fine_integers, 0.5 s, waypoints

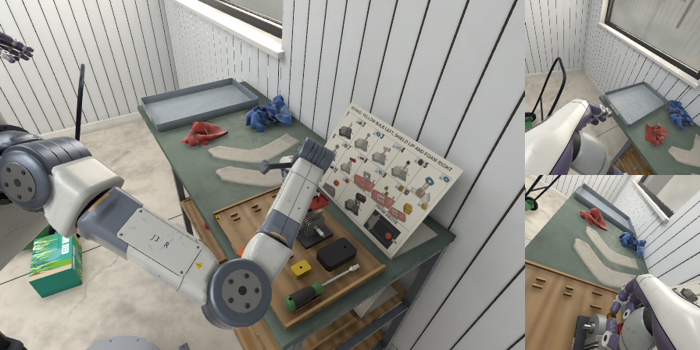R 432 -544 161, 7 3 -100, 91 41 8, 0, tips 17 35 106, 19 56 108, 7 44 64, -10 42 57, -22 41 52. L 518 273 437, 25 -72 -64, -91 -41 11, 96, tips 15 12 123, 21 -106 124, 4 -106 125, -13 -107 122, -28 -104 102. Camera -219 -630 739, 75 18 -63, 23 -97 0
43155,-54405,16056,16800,26035,1000,18,1728,3486,10608,1856,5564,10820,666,4444,6410,-1037,4179,5715,-2168,4071,5226,51791,27254,43704,20845,-12744,8829,9600,1504,1196,12309,2111,-10563,12425,399,-10617,12530,-1256,-10692,12153,-2815,-10436,10223

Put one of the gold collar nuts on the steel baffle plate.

44543,-61891,16656,14365,27544,941,0,1773,3873,10459,1897,5186,10638,665,4453,6412,-961,4127,5755,-2131,4069,5221,51845,27259,43684,20853,-12737,8830,9600,1503,1196,12310,2112,-10563,12425,399,-10616,12531,-1257,-10692,12153,-2816,-10435,10223
